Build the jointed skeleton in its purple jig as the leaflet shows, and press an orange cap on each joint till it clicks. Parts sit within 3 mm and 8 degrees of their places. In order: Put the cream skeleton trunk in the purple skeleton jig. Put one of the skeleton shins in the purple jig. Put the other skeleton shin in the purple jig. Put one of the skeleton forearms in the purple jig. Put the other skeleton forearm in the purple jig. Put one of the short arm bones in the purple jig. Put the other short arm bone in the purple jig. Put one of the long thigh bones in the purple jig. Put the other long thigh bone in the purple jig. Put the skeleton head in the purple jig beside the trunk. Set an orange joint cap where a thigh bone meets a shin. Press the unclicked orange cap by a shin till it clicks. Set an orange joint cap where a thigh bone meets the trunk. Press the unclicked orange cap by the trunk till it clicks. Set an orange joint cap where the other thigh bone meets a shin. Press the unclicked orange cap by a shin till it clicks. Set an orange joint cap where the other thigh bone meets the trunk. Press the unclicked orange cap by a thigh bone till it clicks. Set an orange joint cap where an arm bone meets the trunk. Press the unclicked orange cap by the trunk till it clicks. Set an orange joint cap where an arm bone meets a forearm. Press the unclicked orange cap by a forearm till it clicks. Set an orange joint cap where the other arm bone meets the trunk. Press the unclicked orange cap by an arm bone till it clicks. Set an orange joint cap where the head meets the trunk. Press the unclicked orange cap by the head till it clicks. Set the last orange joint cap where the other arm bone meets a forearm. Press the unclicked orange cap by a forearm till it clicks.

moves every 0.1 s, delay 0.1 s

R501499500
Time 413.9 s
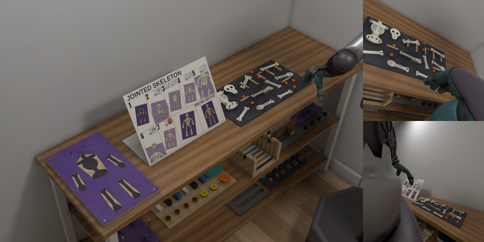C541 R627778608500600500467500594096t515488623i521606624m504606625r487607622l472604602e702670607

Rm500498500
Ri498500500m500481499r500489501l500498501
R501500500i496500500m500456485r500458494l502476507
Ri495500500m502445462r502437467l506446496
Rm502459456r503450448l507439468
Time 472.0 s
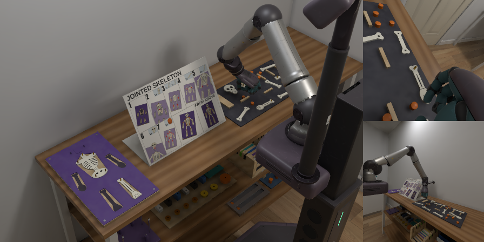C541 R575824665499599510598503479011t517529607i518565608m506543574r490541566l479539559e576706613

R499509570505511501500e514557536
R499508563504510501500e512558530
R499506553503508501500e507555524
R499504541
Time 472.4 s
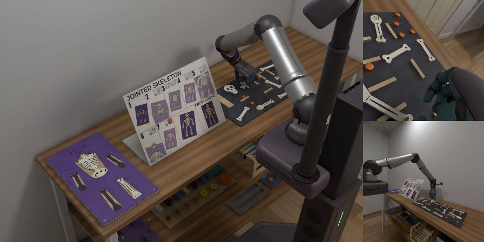C541 R575827689500599514594504467011t517529607i518565608m506543574r490541566l479539559e580723625

R499503529502503500500
R499501516
R500500507
hold
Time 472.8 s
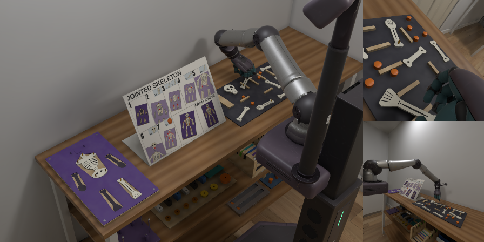C541 R575828700501599516592505462011t517529607i518565608m506543574r490541566l479539559e581736629

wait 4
R500499499
R499500499
hold
hold
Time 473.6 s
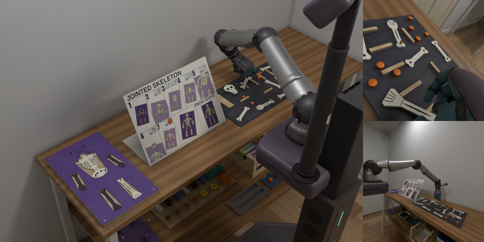C541 R574828701501599516592505462011t517529607i518565608m506543574r490541566l479539559e581736629

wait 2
R504503499
R507508499
R511515499
R512520500
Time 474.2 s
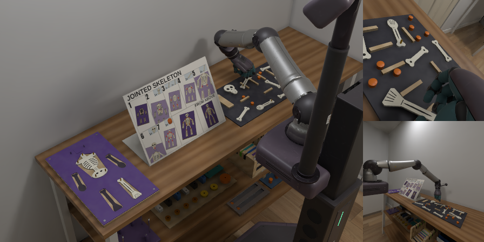C541 R575830701501599516592505462011t517529607i518565608m506543574r490541566l479539559e581737630

R510522500
R507521500
R503516499
R501511499
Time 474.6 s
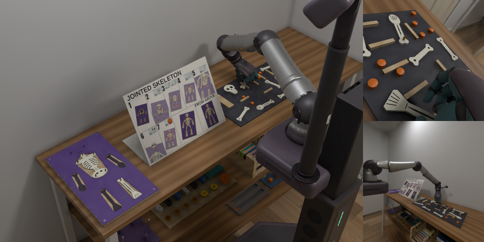C541 R578836701501599516593505462011t517529607i518565608m506543574r490541566l479539559e582741631

R501506499
hold
hold
hold
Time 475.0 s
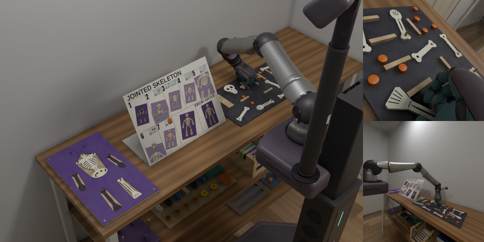C541 R578839701501599516592505462011t517529607i518565608m506543574r490541566l479539559e582743631

R500499499499499500500t500505500i500495500
hold
Ri500495500
R500499499500500500500i501495500
Ri501495500
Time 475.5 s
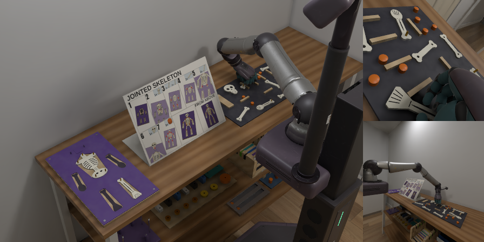C541 R578839701501599515593505463004t517533607i518561608m506543574r490541566l479539559e582743631

R501499499t500502500i501495500
Rt500499499i500499499
Rt500502497i500497497m500500499r500500498l500500499
R500499499m500500497r500500497l500500497
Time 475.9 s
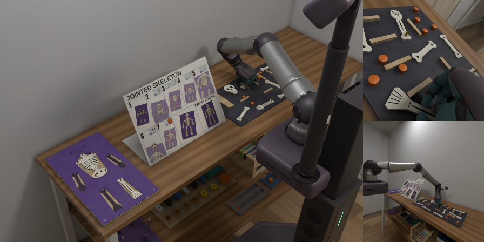C541 R578839701501599516593505463002t517533607i519558609m506543574r490541566l479539559e582743631

R500492499t501504498i501496498
R500484499t501504498i501495498m500500497r500500497
R500471497500499500500t500505498i501494497m500500497r500500497l501501498
R500462492500496500500t500505498m500500497l501501498
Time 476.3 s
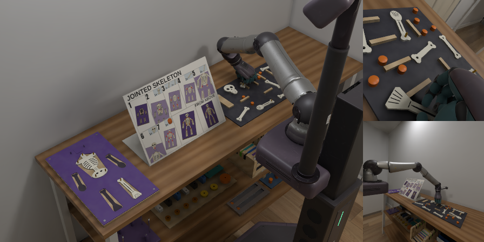C541 R578838701501599516593505463002t518534606i519558608m507543571r490541563l479540556e582742631

R498455481500491500500i501494497m500500497r500500497l500501498e502442484
R496455469500485500500
R494464459500480500500m500500497r500500497l500500498
R493476452500477500500
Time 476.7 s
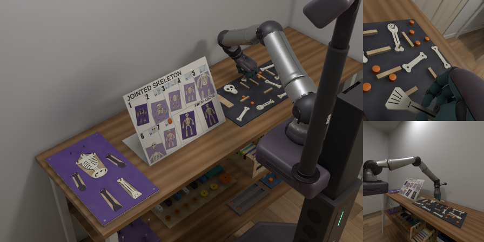C541 R578825697500599516595505471002t518533607i518558608m507543567r490541560l479541554e583726627

R492487449500475500500m500500497r500501498l500501498
R492494448500474500500
R492497448500474500500
R493499448500475500500m500502499r499501499l500500499
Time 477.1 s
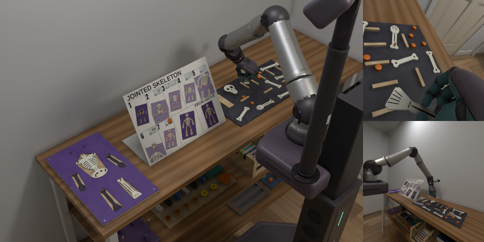C541 R575819681495599516600505497002t518533607i518558608m507543564r490541557l478541552e584707618

R493499449500475500500
R492500449500475500500
R492500449500475500500
R492500449501474500500
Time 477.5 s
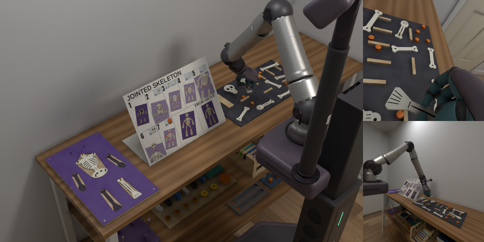C541 R572819665491599514597505525003t518533607i518558608m507545563r490542556l478542551e583696608

R491499450500474500500
R490499450500474500500
R488499450500475501500
R487499451500475501500
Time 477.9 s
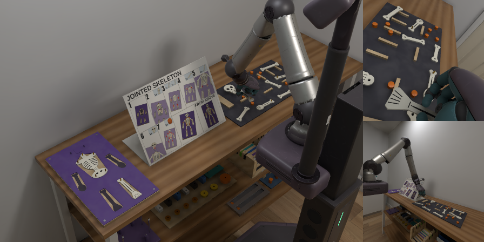C541 R569819649488598512585504552003t518533607i518558608m507545563r490542556l478541551e582689600

R485499451500475501500
R484499452500475501500
R482500453501474501500
R481500454501474501500
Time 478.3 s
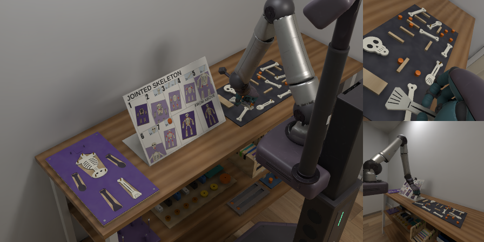C541 R564819634484598509568505574003t518533607i518558608m507545563r490542556l478541551e579684592

R479500455500474501500
R477500456500475501500
R476500457500475501500
R474499457500474501500
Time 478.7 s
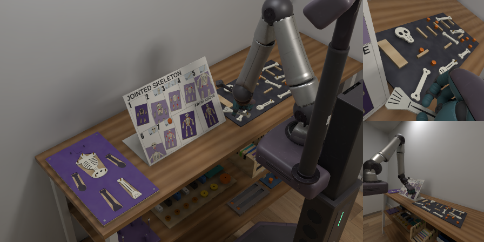C541 R557819619482598504544504590003t518533607i518558608m507545563r490542556l478541551e577682586

R473499458501474501500
R472499459501474501500
R470499460500475501500
R469499462500475501500
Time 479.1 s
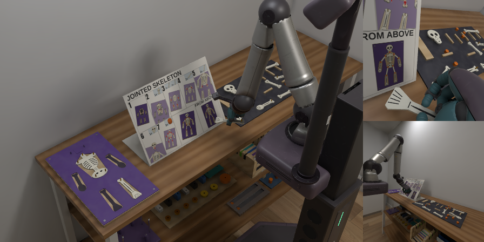C541 R548819605480598500516504599003t518533607i518558608m507545563r490542556l478541551e573682583

R467499463500474501500
R466500464500474501500
R465500465500474501500
R464500466500475501500
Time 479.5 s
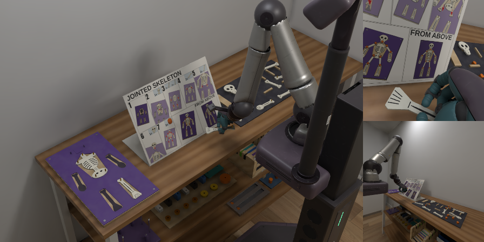C541 R537819593481598494488503599003t518533607i518558608m507545563r490542556l478541551e570683580

R463499467500474501500
R463499467500474502500
R463499468500474502500
R463499468500474502500
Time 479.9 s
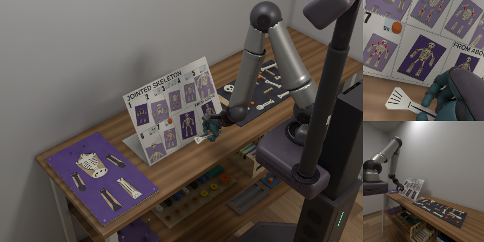C541 R525819582483598489460503592003t518533607i518558608m507545563r490542556l478541551e566684578

R462499468500475501500
R462499468499475501500
R461499469499475501500
R462499469499474501500
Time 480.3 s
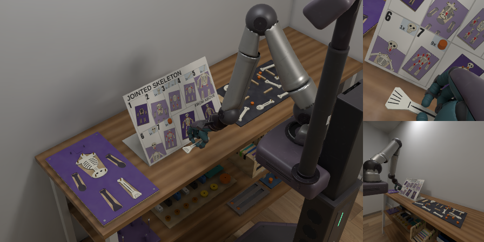C541 R512819571485598485436502577003t518533607i518558608m507545563r490542556l478541551e563686577

R461499470500474502500
R461498470500474502500
R460498470500475502500
R460499470499475501500
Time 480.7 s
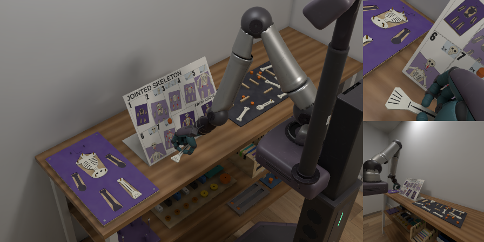C541 R500819561489598481417502555003t518533607i518558608m507545563r490542556l478541551e560688577

R460499471499475501500
R460499472499474501500
R459499472500474501500
R459499472500474501500
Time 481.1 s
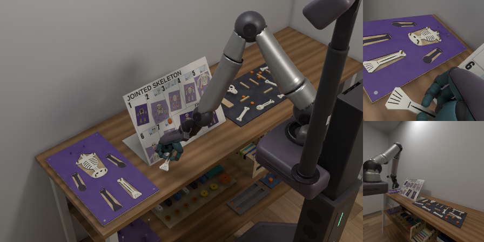C541 R486819552495597478405502530003t518533607i518558608m507545563r490542556l478541551e555692577

R459499472499475501500
R459499473499475501500
R458499473499475501500
R458499474499475501500
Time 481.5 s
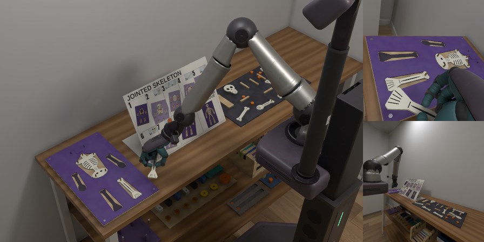C541 R473819543501597477400501501003t518533607i518558608m507545563r490542556l478541551e549698578

R457498474499474501500
R457498474499474501500
R457499474499474501500e472538491
R457500473499475501500e471542487
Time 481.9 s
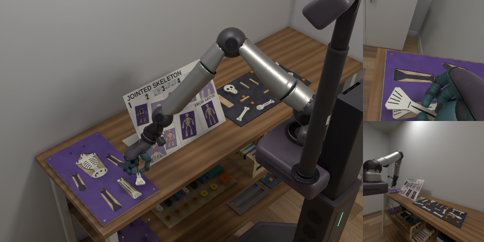C541 R459819534507597477404501473003t518533607i518558608m507545563r490542556l478541551e541708578

R455505472499476501500
R455511471499477501500
R461521476499482501500
R470529481500487501500
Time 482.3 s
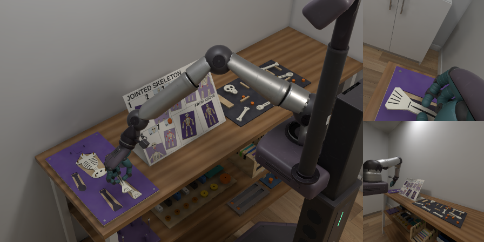C541 R444820525513597479415500447003t518533607i518558608m507545563r490542556l478541551e531723573

R482530489500493501500
R491526494
R497516498
hold
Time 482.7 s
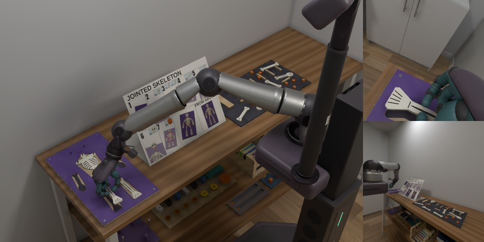C541 R436829520515597481422500438003t518533607i518558608m507545563r490542556l478541551e525740566

R501502500
hold
hold
hold
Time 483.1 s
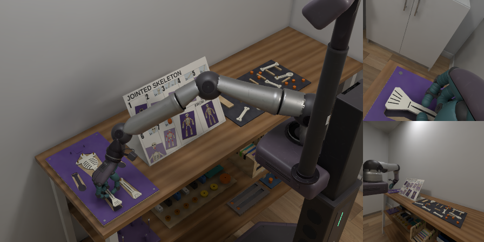C541 R436832520515597480422500438003t518533607i518558608m507545563r490542556l478541551e524742566

hold
hold
R502498500
R503498501
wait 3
